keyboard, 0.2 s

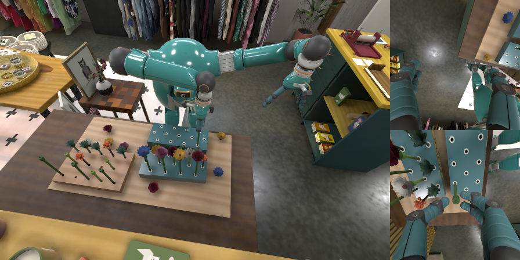R 50 615 496, -1 100 -1, 16 1 99, 20, tips 0 -19 146, 12 18 147, -12 18 147. L 387 500 536, 0 100 0, -100 0 -7, 126, tips 0 75 145, 12 -74 147, -12 -74 147. Base. Camera 823, 4 79 61, 100 -5 0

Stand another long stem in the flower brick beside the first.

R> a20 r19 s8
